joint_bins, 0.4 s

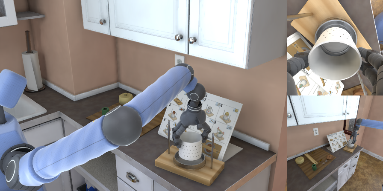R joints 149 49 -138 94 -79 41 -30, 746 -454 1059, 9 19 -98, -91 41 0, 96, tips 0 -61 177, 15 57 178, -15 58 178. Torso joints 446. Base. Camera -129 -1420 1826, 50 77 -39, 83 -56 -3

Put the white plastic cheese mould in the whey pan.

127 129 128 129 129 127 129 136 128 128 128 128 128 128 128 128 128 128 128 128 128
